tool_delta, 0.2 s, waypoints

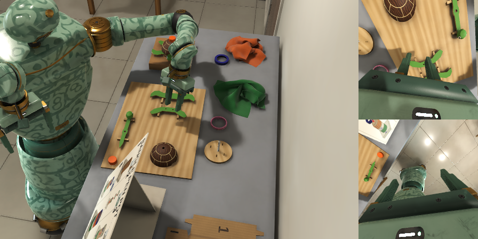R -409 812 677, 0 100 0, -74 0 -68, 110. L -24 952 935, -16 97 -19, -74 1 67, 36. Base. Camera 1047, 0 74 67, 100 0 0

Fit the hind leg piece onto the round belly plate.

R500500500500500500500 L495536501493485536503 B500500500
